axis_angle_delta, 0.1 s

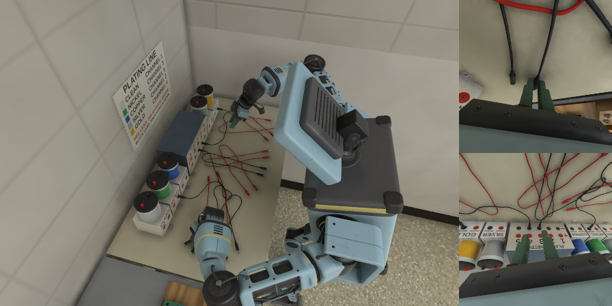R 493 -302 220, 40 15 -91, -34 94 0, 26. L 497 241 21, 29 31 -91, -75 67 -1, 11. Base. Camera 263 596 1109, 17 -62 -77, -96 -27 1

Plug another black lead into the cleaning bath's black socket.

right position: 0.0 0.0 0.1; rotation: 0.23 -0.97 0.05 0.1
left position: 1.0 -1.2 3.8; rotation: 0.00 0.00 -1.00 4.5; gripper: 0.0
base: 0.0 0.0 0.0
